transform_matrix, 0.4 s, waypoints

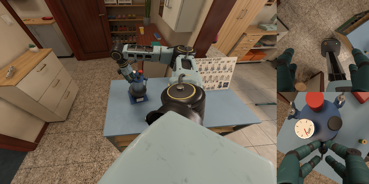R 414 -445 254, -8 -24 -97, -93 38 -2, 8, tips 19 -12 131, 19 12 131, -19 13 131, -19 -13 131. L 440 182 560, 0 0 -100, 0 -100 0, 112, tips 19 66 131, 19 -66 131, -19 -66 131, -19 66 131. Base. Head -57 50. Camera 96 -66 697, 35 -54 -77, -83 -55 0
right matrix: -0.369 -0.926 -0.076 0.414 -0.894 0.376 -0.245 -0.445 0.255 -0.023 -0.967 0.254; gripper: 0.008; thumb: 0.019 -0.012 0.131; index: 0.019 0.012 0.131; middle: -0.019 0.013 0.131; ring: -0.019 -0.013 0.131
left matrix: 1.000 0.000 -0.001 0.440 0.000 -1.000 0.001 0.182 -0.001 -0.001 -1.000 0.560; gripper: 0.112; thumb: 0.019 0.066 0.131; index: 0.019 -0.066 0.131; middle: -0.019 -0.066 0.131; ring: -0.019 0.066 0.131
base: 0.000 0.000 0.000
head: -0.988 0.870

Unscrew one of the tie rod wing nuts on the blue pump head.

right matrix: -0.590 -0.804 -0.079 0.413 -0.771 0.589 -0.243 -0.445 0.242 -0.082 -0.967 0.275; gripper: 0.007; index: 0.019 0.012 0.130; ring: -0.019 -0.011 0.131
left matrix: 1.000 0.000 -0.001 0.440 0.000 -1.000 0.000 0.182 -0.001 0.000 -1.000 0.560
